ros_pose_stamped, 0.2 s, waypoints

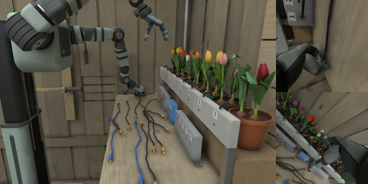R 549 81 1210, 0 0 -100, 100 0 0, 81, tips 13 -10 103, 18 89 104, 3 90 105, -11 90 102. L 495 471 801, 7 59 -81, -99 11 -1, 3, tips 14 -27 90, 15 -48 91, 5 -37 56, -8 -34 51. Base. Camera 405 -891 1198, 5 96 -26, 100 -6 -1
right_pose: {position: {x: 0.5492, y: 0.0810, z: 1.2096}, orientation: {x: 0.707, y: 0.707, z: -0.001, w: 0.000}}
right_gripper: {position: 0.0806}
right_thumb: {thumb_x: 0.0125, thumb_y: -0.0103, thumb_z: 0.1033}
right_index: {index_x: 0.0178, index_y: 0.0890, index_z: 0.1043}
right_middle: {middle_x: 0.0033, middle_y: 0.0896, middle_z: 0.1053}
right_ring: {ring_x: -0.0106, ring_y: 0.0899, ring_z: 0.1022}
left_pose: {position: {x: 0.4950, y: 0.4709, z: 0.8013}, orientation: {x: -0.637, y: 0.705, z: 0.203, w: 0.236}}
left_gripper: {position: 0.0028}
left_thumb: {thumb_x: 0.0143, thumb_y: -0.0273, thumb_z: 0.0900}
left_index: {index_x: 0.0154, index_y: -0.0482, index_z: 0.0914}
left_middle: {middle_x: 0.0054, middle_y: -0.0371, middle_z: 0.0563}
left_ring: {ring_x: -0.0082, ring_y: -0.0340, ring_z: 0.0510}
base: {forward: 0.0000, left: 0.0000, turn_left: 0.000}

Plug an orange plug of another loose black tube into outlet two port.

right_pose: {position: {x: 0.5492, y: 0.0813, z: 1.2096}, orientation: {x: 0.707, y: 0.707, z: -0.002, w: 0.000}}
left_pose: {position: {x: 0.4939, y: 0.4709, z: 0.8040}, orientation: {x: -0.637, y: 0.706, z: 0.204, w: 0.233}}
left_gripper: {position: 0.0000}
left_thumb: {thumb_x: 0.0173, thumb_y: -0.0483, thumb_z: 0.0770}
left_index: {index_x: 0.0194, index_y: -0.0282, index_z: 0.0764}
left_middle: {middle_x: 0.0054, middle_y: -0.0371, middle_z: 0.0548}
left_ring: {ring_x: -0.0082, ring_y: -0.0340, ring_z: 0.0490}
base: {forward: 0.0002, left: 0.0000, turn_left: 0.000}
